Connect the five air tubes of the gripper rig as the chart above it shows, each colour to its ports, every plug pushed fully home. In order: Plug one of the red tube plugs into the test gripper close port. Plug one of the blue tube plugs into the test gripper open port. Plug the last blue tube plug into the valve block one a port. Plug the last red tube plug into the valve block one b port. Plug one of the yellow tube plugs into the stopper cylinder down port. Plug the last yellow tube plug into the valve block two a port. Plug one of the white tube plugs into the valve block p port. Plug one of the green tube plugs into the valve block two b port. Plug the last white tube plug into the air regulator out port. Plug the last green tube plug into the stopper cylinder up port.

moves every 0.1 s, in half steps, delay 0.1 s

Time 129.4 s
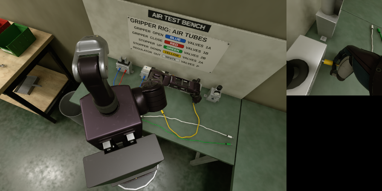C562 R593753382481588543577540451000t512531590i516546592m506537553r492536547l481535543e518682376

R504498521
R504498523
R504498523
R503498525
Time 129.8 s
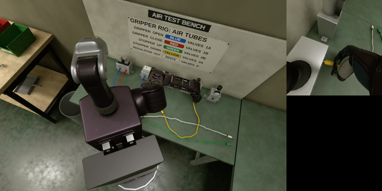C562 R593753383481588543577540450000t509532589i515546592m506537553r492536547l481535543e519682376

R503498525
R503500527
hold
R504498523
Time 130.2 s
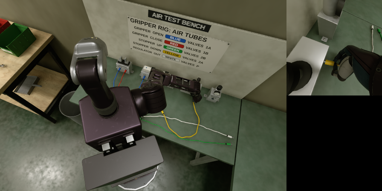C562 R593753383482588543577540450000t509532589i515547592m506537553r492536547l481535543e519682376

R501500516
R498500508
R496500501
R494500497
